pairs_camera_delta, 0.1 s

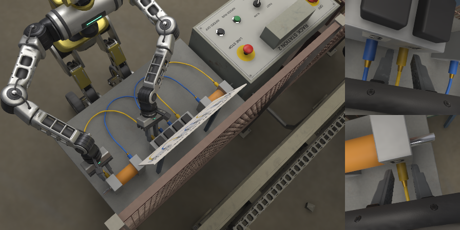R -267 243 1363, 26 66 70, -73 61 -30, 30. L -85 93 1437, 7 81 58, -68 46 -57, 30. Base. Camera 1442, 8 -35 -93

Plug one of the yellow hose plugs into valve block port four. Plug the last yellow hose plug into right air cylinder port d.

R: position x=+0 y=+0 z=+0 rotation rx=+0.0 ry=+0.0 rz=-0.1 | L: position x=+0 y=-1 z=+0 rotation rx=+0.1 ry=+0.0 rz=-0.1 | base forward=+0 left=+0 turn_left=+0.0
